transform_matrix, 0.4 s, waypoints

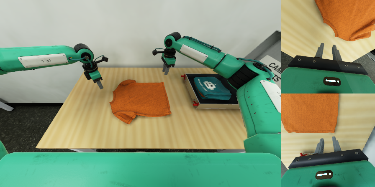R 684 -174 162, -1 0 -100, 98 20 -1, 29. L 552 259 155, -1 -3 -100, -81 -58 3, 29. Base. Head 0 50. Camera 133 1 580, 64 0 -77, 0 -100 0
right matrix: -0.195 0.981 -0.007 0.684 0.981 0.195 -0.003 -0.174 -0.001 -0.007 -1.000 0.162; gripper: 0.029
left matrix: 0.581 -0.814 -0.012 0.552 -0.813 -0.581 -0.034 0.259 0.021 0.029 -0.999 0.155; gripper: 0.029
base: 0.000 0.000 0.000
head: 0.002 0.874

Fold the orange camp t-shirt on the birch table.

right matrix: 0.006 1.000 -0.007 0.682 1.000 -0.006 -0.006 -0.243 -0.006 -0.007 -1.000 0.163
left matrix: 0.338 -0.941 0.000 0.587 -0.941 -0.338 0.000 0.264 0.000 0.000 -1.000 0.162
